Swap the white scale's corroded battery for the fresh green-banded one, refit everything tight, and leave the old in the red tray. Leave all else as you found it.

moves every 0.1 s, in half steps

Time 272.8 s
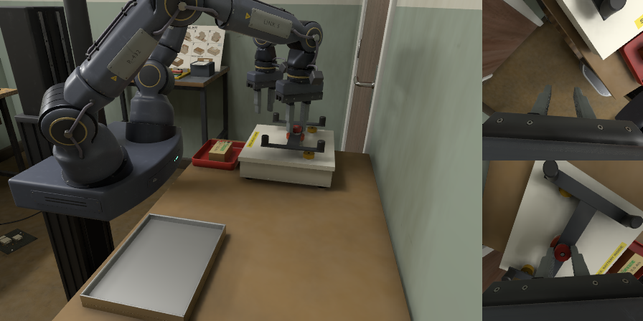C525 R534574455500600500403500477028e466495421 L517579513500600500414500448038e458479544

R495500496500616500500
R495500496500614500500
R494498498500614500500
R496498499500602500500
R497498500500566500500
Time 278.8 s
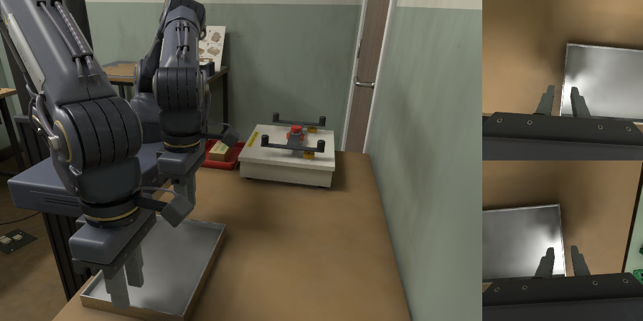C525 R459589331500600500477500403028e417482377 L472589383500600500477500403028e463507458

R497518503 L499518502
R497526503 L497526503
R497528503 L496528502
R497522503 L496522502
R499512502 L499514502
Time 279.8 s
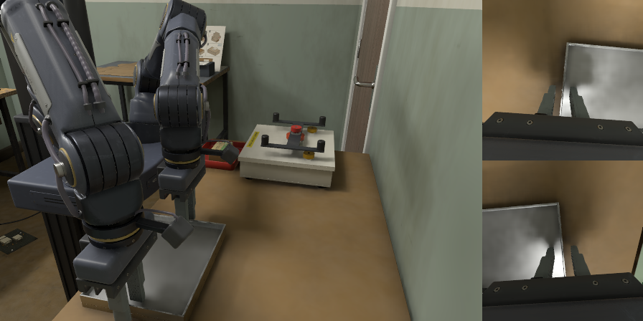C525 R459596331500600500477500403026e420484375 L471596383499600500477500403017e464510456

R499498502 L497498503
hold
hold
hold
hold
R500484503 L499484504
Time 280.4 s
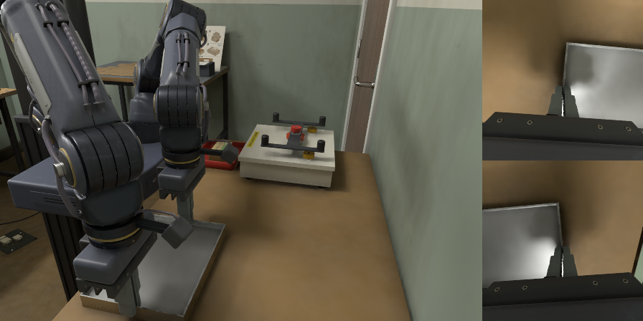C525 R459596331500600501477500403003e420485375 L471596383499600500477500403002e464510456

R502470507 L502468507
R513454521 L512454523
R525446539 L525446542
R538448557 L540448559
R545456568 L547456569
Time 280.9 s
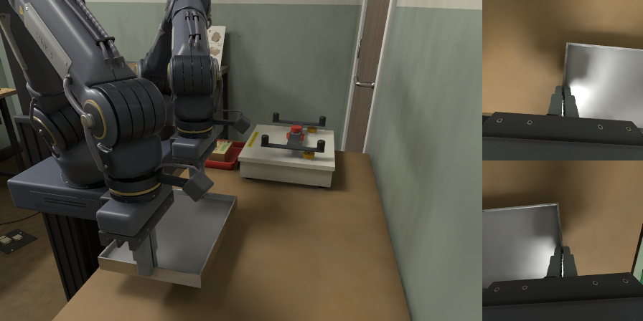C525 R465584341500600500477500403003e416480381 L478584392500600500477500403002e466501464

R548462571 L550462572
R548462571 L548462573
R548462571 L547462572
R548462571 L547460572e522474562
R548462571498500499500 L547462572
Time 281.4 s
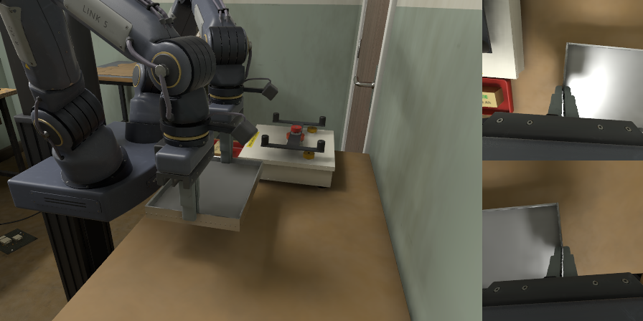C525 R478575358499600501477500403003e416478385 L490575409500600500477500403002e471491482

R548462571 L548462571
R550462572 L548462573
R550462572 L548462573
R548464571 L547464572
R548468573 L550468575
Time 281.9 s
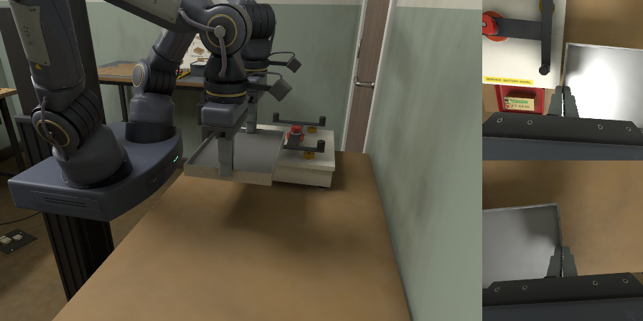C525 R492565379499600500476500403003e420477388 L505565430500600500476500403002e473486498

R552476576 L552476576
R553482577 L553482577502500501500
R553486577 L552486579
R553488577 L550488577
R553488577 L552488579
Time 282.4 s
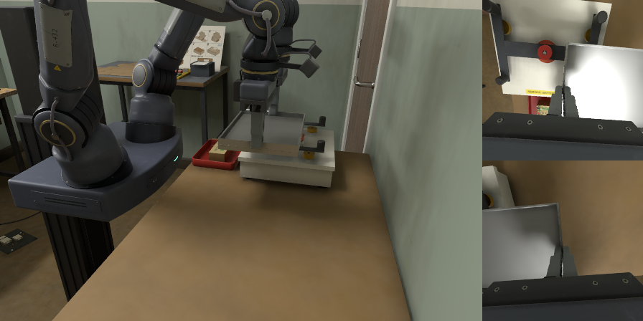C525 R505561397499600500476500403003e431479392 L518561449500600500476500403003e474483511

R553488577 L553488577
R553488574 L552488576
R553488574e556520523 L552488576
R552488576 L550488577
R550490575 L550490575
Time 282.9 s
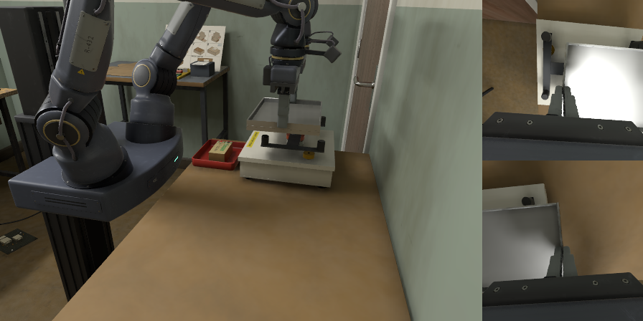C525 R521558420499600500476500403003e446483399 L534558471500600500476500403003e475484521

R543500564 L545500565
R535512549 L533510551
R520522529 L519520531
R507526511 L505524512
R500518500 L499518502
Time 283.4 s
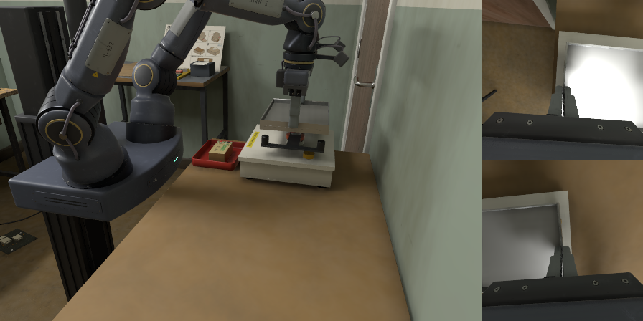C525 R528563429499600500476500403003e455487405 L540563481500600500476500403003e478486525

R498506499
hold
hold
R498500499 L498498499
R498500496 L497500497
R497502497 L497504497500500500500
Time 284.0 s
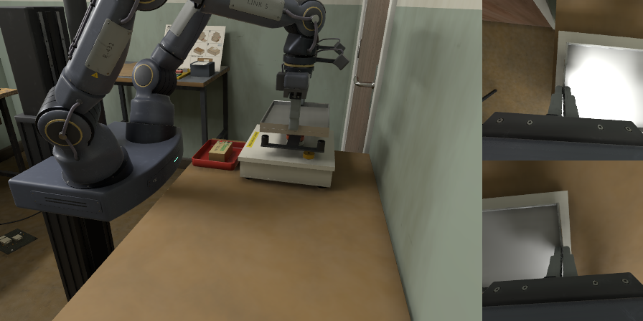C525 R528564429499600500477500403003e455488405 L540563480500600500476500403003e478486524

R498504499 L497506500
R497508500 L499508502
R497510500 L497510500
R497512500 L497512500
R498514499 L497512500
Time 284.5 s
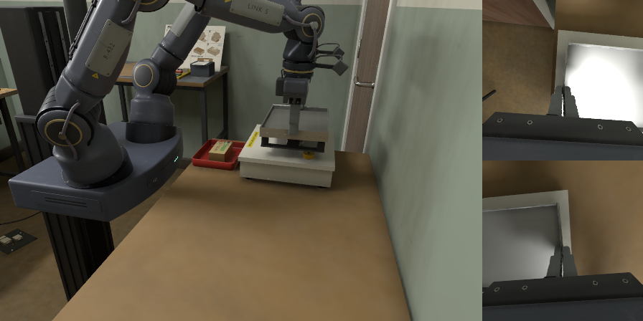C525 R528567429500600500476500403003e456488405 L540566480500600500476500403003e479486524

R498514499 L497514500
R498510499 L497512500
R497504500 L497506500
hold
hold
R497500500498500499519 L499506502500500500519
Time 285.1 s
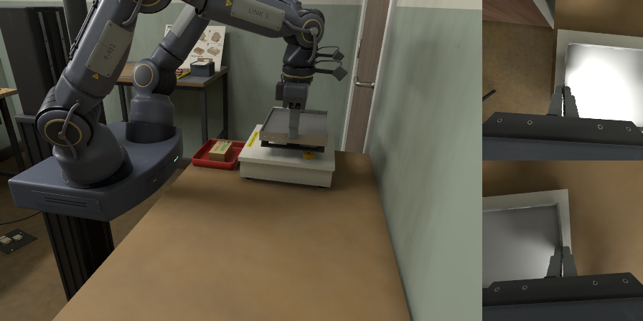C525 R528569429499600500476500403003e456489405 L540568480500600500476500403002e479487524

hold
hold
hold
hold
hold
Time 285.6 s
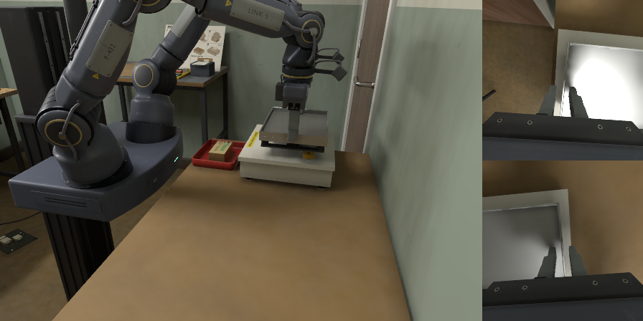C525 R528569429500600500476500403022e456488405 L540569480499600500476500403021e480487524

R498490499 L496490499
R497478497 L497478500e499498507
R485466493501500498540 L490464512501500498540e489492517
R466456482501500498540 L478456533500500500540e470482527
R441456467500500500540 L463456555500500500540
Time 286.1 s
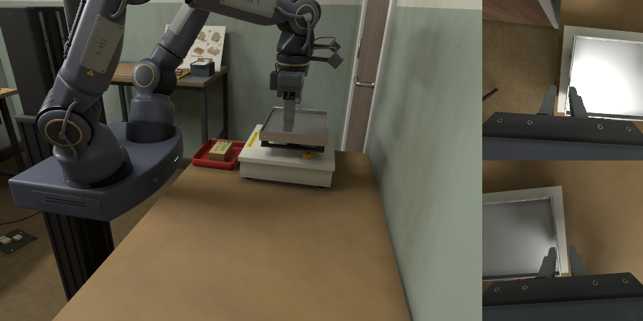C525 R523561426500600500476500403022e451485403 L537561485500600500476500403023e476485528

R425460456500500500540 L453460573500500500540
R417464450500500500540 L448464582500500500540
R414466447500500500539 L447466586
R417468450 L451466582
R422470454 L454468576
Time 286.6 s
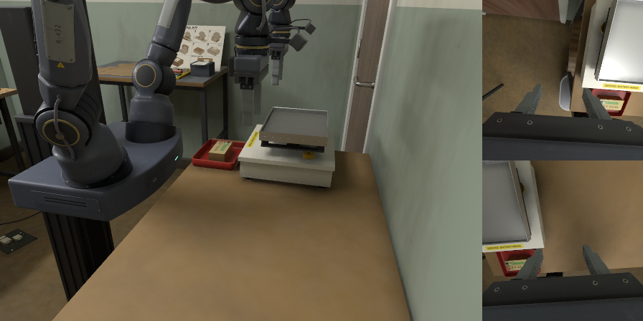C525 R501552413501600500476500403071e428477395 L524552507500600500476500403070e457477540

R435474462 L461474561
R456482474 L473484542
R476490485 L485490524
hold
hold
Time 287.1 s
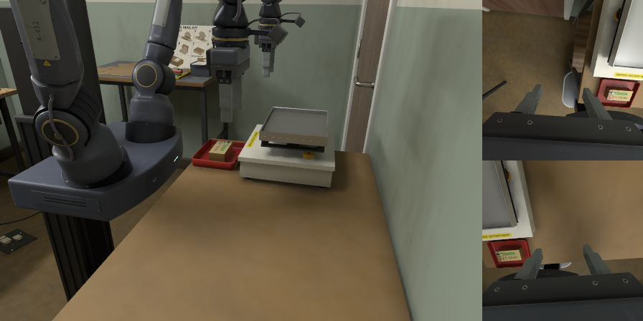C525 R493549408500600500477500403071e417475393 L519549515500600500476500403070e448476544

hold
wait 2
R498500499 L497500497
R497500497
L496498499
R497498500
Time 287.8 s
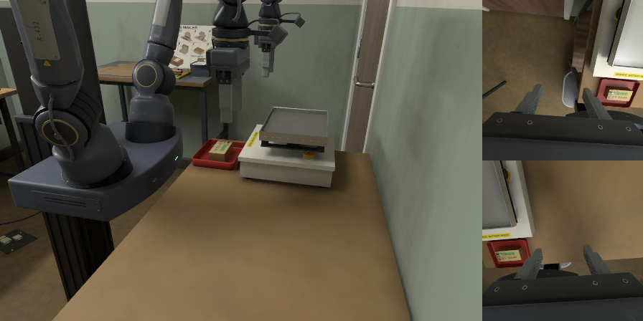C525 R493549407500600500476500403071e417475393 L519549515500600500476500403070e448476544

hold
hold
hold
hold
hold
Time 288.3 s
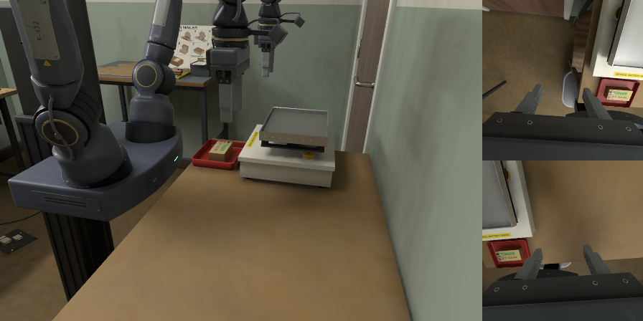C525 R493549408500600500477500403071e417475393 L519549515500600500476500403070e448476544

hold
hold
hold
hold
hold
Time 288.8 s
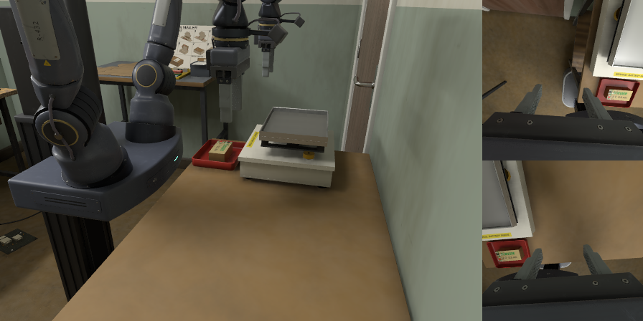C525 R493549408500600500477500403071e417475393 L519549515500600500476500403070e448476544

done
